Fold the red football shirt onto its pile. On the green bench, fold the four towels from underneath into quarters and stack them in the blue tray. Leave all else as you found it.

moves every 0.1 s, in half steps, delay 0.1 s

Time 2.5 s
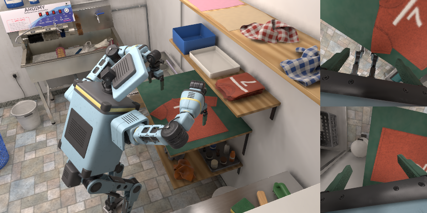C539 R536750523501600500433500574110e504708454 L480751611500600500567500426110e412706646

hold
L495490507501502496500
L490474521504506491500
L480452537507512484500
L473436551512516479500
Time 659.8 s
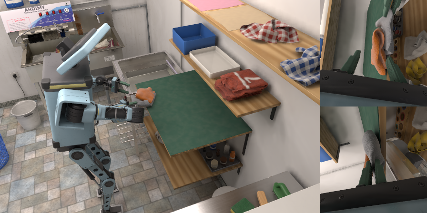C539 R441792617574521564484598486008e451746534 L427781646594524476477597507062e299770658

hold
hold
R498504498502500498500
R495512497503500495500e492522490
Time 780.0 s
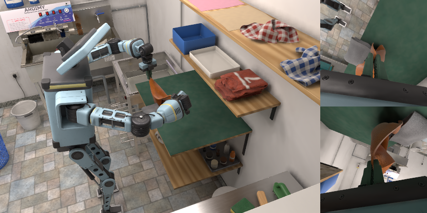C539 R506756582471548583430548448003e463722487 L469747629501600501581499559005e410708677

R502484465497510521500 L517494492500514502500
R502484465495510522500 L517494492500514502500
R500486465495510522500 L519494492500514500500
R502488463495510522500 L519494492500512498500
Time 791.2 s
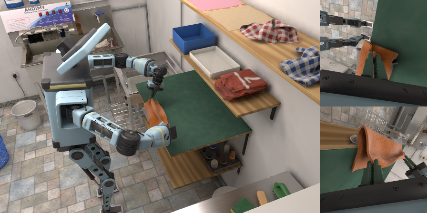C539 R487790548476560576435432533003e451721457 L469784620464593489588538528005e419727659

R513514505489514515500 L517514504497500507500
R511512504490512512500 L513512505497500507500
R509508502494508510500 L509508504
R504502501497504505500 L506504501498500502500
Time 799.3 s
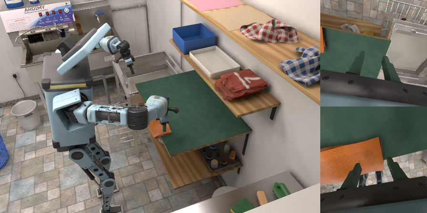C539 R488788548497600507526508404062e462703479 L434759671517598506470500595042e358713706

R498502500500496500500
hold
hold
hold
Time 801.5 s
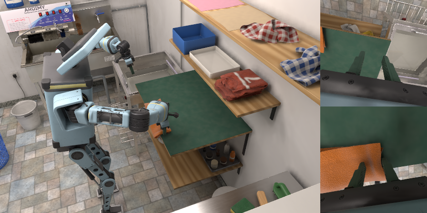C539 R488799550497600509530509405040e463710482 L434759671517598506470500595042e358713706

R497500507504500501494
R498500509
R499502506504500501494
R497500507504500501500
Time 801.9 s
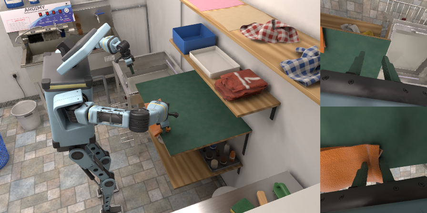C539 R487799551496599511530511405029e463710482 L434759671517598506470500595042e358713706

R497500505506500501494
R497500507507500503500
R499500506507500503491
R498502509504500501491
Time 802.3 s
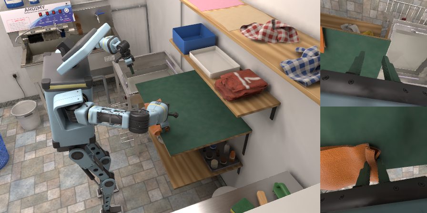C539 R487799553495599515530516406017e463711481 L434759671517598506470500595042e358713706

R496502509502500502494
R497502507500500500494
R499504504500500500495
R499504504500500500495
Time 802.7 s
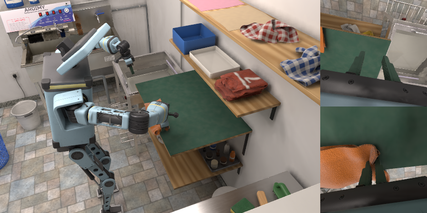C539 R486799554495598517529518406009e463711480 L434759671517598506470500595042e358713706

hold
hold
R499494506498500500500
R496484511496500499500
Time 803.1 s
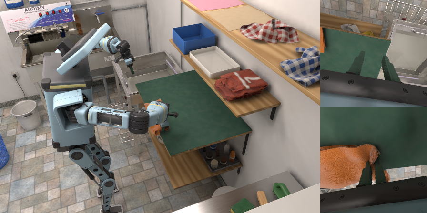C539 R486799554495598517529517406008e463711481 L434759671517598506470500595042e358713706

R496476517496500499500
R496474519496500499500
R496466526495500497500e504472526
R492464530493500497500
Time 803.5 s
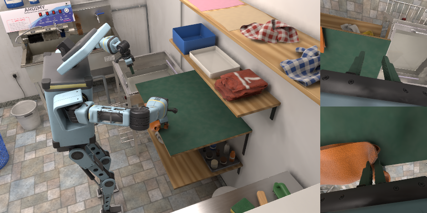C539 R486793558496599514529514405007e464709483 L434759671517598506470500595042e358713706

R489462535493500497500
R489464541494500499500
R488462548491500498500
R487464552491500498500
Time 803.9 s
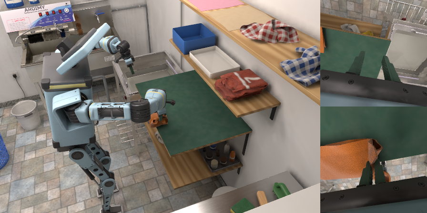C539 R484785566497600509530509405007e465703491 L434759671517598506470500595042e358713706

R484466557489500496500
R483470561489500496500
R482476564487500497500
R483482563487500497500
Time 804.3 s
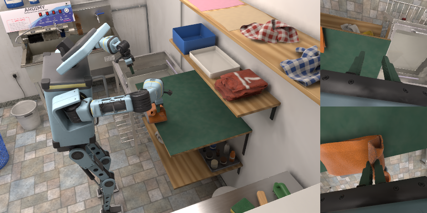C539 R480778578500600501530501405007e465699505 L434759671517598506470500595042e358713706

R484486565488500494500
R483492563488500494500
R484498557487500495500
R485504553487500495500
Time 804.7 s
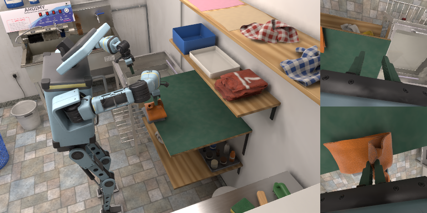C539 R477776592503600491530491405007e463697522 L434759671517598506470499595042e358713706

R488510548487500495500
R489514543487500495500
R490516537487500497500
R491516533487500497500
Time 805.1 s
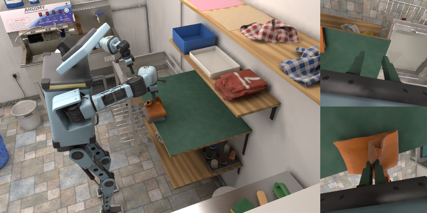C539 R474778602506598481529480406007e458700539 L434759671517598506470499595042e358713706

R494520526489500496500
R495520522489500496500
R497520515491500496500
R496518511493500495500
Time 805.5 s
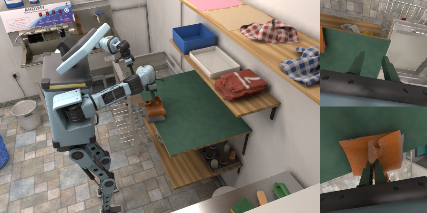C539 R473782608508596473529472408007e452705550 L434759671517598506470499595042e358713706

R499510504495500497500
hold
R502500500
hold
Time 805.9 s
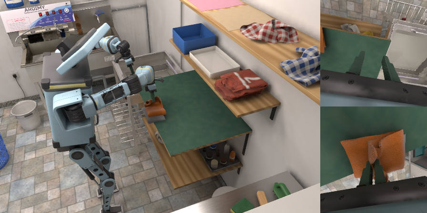C539 R473784609509595471528469409007e449708554 L434759671517598506470500595042e358713706

hold
R501504504
R504506507
R504508507
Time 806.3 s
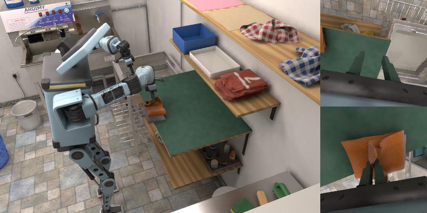C539 R473784609509595471529470409007e449708554 L434759671517598506470500595042e358713706

R504506509500500500511
R500504510507500503500
R496502511513500505520
R499502513520500506500
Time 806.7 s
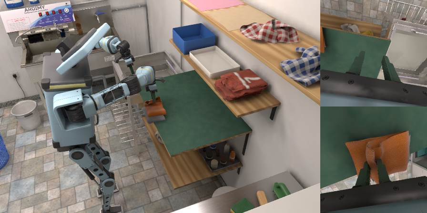C539 R473785611508596474529473408025e448710556 L434759671517598506470500595042e358713706

R497504515524500507513
R495506515526500508500
R495506513526500508511
R495504513526500508500
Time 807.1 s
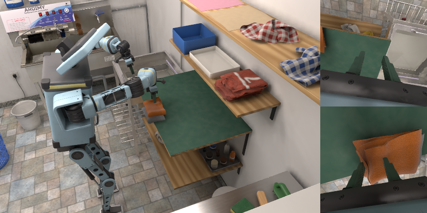C539 R473786615503600492530491405051e453709549 L434759671517598506470500595042e358713706

R496502511522500507500e519498467
R497504507513500505500
R499504504
R496502509
